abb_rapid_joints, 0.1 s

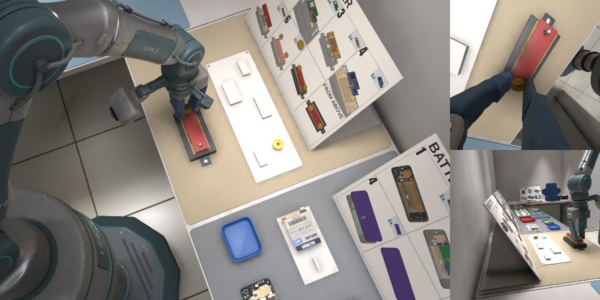R joints -20 37 112 2 37 -78, 481 166 54, -11 -2 -99, -99 -10 11, 24. Torso joints 193. Camera 380 -287 1033, 14 30 -94, 88 -47 -2
MoveAbsJ [-19.7,36.8,111.7,1.7,37.5,-77.8], vmax, fine, tool0;
g_MoveTo 24.3;
Set_torso [193.4];

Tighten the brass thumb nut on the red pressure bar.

MoveAbsJ [-19.0,36.5,112.3,6.5,35.6,-52.1], vmax, fine, tool0;
g_MoveTo 20.9;
